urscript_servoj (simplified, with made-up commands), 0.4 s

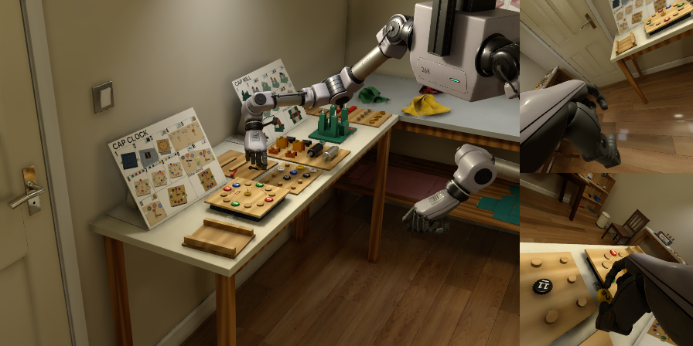R joints 13 40 75 78 -82 -77, 457 -449 66, 1 6 -100, 42 91 6, 13, tips 15 26 108, 22 64 110, 5 45 64, -12 43 57, -28 40 52. L joints -9 39 127 45 -73 -7, 420 330 173, 0 0 -100, -87 50 0, 28, tips 16 -17 109, 24 -76 110, 5 -43 74, -11 -40 66, -27 -38 59. Torso joints 619. Base. Camera 1546 1363 1037, -47 -78 -42, -86 51 0
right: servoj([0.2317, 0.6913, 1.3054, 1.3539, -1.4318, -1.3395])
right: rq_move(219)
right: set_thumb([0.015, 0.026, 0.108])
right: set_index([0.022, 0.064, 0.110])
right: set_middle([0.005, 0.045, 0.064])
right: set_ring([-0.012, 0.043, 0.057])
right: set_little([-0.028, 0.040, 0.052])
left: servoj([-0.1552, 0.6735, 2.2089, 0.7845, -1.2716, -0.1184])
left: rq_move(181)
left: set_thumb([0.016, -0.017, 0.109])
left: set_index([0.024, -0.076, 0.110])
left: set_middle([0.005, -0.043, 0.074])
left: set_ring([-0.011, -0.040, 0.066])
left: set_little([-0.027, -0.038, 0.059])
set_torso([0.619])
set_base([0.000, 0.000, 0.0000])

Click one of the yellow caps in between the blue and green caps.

right: servoj([0.3901, 0.5083, 1.1581, 1.1004, -1.2957, -1.1693])
right: rq_move(255)
right: set_thumb([0.016, 0.033, 0.105])
right: set_index([0.021, 0.055, 0.106])
right: set_ring([-0.012, 0.043, 0.056])
right: set_little([-0.028, 0.040, 0.051])
left: servoj([-0.1571, 0.6730, 2.2096, 0.7856, -1.2702, -0.1179])
left: rq_move(182)
left: set_thumb([0.016, -0.018, 0.108])
left: set_ring([-0.012, -0.040, 0.066])
